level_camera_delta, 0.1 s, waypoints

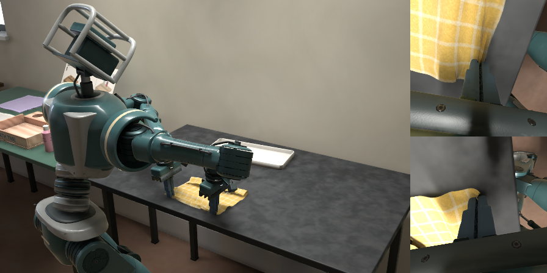R 1 823 1354, -7 100 7, -62 2 -79, 1. L -155 823 1474, 9 99 -5, -61 1 -79, 2. Base. Camera 1620, -1 38 93, 100 3 0

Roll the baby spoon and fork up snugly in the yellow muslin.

R517474528501500499499 L518473526501500499499 B499500500
